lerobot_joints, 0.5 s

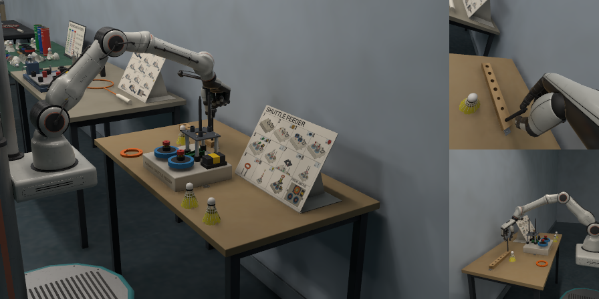R joints -1 39 74 21 47 -69, 799 114 151, 0 0 -100, 79 61 0, 9, tips 22 43 177, 23 84 178, 9 62 105, -14 57 94, -31 55 84. Torso joints 444. Base. Camera -409 -1990 875, 49 80 -35, 86 -52 0
{"j1.pos": -1.4, "j2.pos": 38.6, "j3.pos": 74.3, "j4.pos": 20.7, "j5.pos": 47.0, "j6.pos": -68.8, "grip.pos": 6, "thumb_x.pos": 21.5, "thumb_y.pos": 43.1, "thumb_z.pos": 176.6, "index_x.pos": 22.8, "index_y.pos": 84.2, "index_z.pos": 178.3, "middle_x.pos": 8.9, "middle_y.pos": 61.8, "middle_z.pos": 105.2, "ring_x.pos": -13.8, "ring_y.pos": 57.0, "ring_z.pos": 94.0, "little_x.pos": -30.6, "little_y.pos": 55.4, "little_z.pos": 84.4, "t1.pos": 444.0, "forward.pos": 0.0, "left.pos": 0.0, "turn_left.pos": 0.0}

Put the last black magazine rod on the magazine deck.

{"j1.pos": -1.5, "j2.pos": 38.6, "j3.pos": 74.3, "j4.pos": 20.7, "j5.pos": 47.0, "j6.pos": -68.8, "grip.pos": 0, "thumb_x.pos": 21.6, "thumb_y.pos": 51.0, "thumb_z.pos": 176.6, "index_x.pos": 23.6, "index_y.pos": 74.3, "index_z.pos": 178.6, "middle_x.pos": 8.5, "middle_y.pos": 61.7, "middle_z.pos": 105.2, "ring_x.pos": -13.8, "ring_y.pos": 56.9, "ring_z.pos": 93.5, "little_x.pos": -30.1, "little_y.pos": 56.1, "little_z.pos": 83.7, "t1.pos": 444.0, "forward.pos": 0.0, "left.pos": 0.1, "turn_left.pos": 0.0}
